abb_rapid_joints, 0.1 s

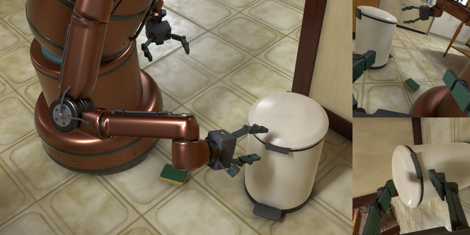R joints 3 27 32 113 87 -62 18, 595 -440 403, 73 53 -44, -22 -43 -88, 77. L joints -21 21 -8 118 111 -58 70, 302 71 337, 36 -93 -10, -93 -37 6, 138. Torso joints 20. Camera 472 -1329 1403, -8 70 -71, 100 6 -6
T_ROB_R: MoveAbsJ [2.8,26.8,32.4,113.2,87.1,-62.2,18.4], vmax, fine, tool0;
T_ROB_R: g_MoveTo 76.7;
T_ROB_L: MoveAbsJ [-20.5,21.3,-8.2,117.5,111.0,-57.7,70.0], vmax, fine, tool0;
T_ROB_L: g_MoveTo 138.0;
Set_torso [20.0];

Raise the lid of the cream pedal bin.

T_ROB_R: MoveAbsJ [4.2,27.8,30.5,113.8,83.3,-61.2,17.5], vmax, fine, tool0;
